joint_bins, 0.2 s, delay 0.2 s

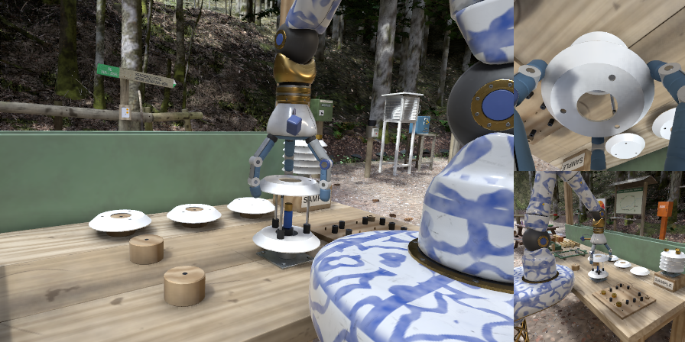R joints -14 10 -13 130 3 41 -23, 390 9 133, 0 0 -100, 93 37 0, 116, tips 0 -70 147, 57 30 146, -57 30 147. Torso joints 521. Camera -109 438 266, 80 -57 -16, -58 -82 4

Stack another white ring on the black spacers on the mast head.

128 130 128 129 129 126 127 182 128 128 128 128 128 128 128 128 128 128
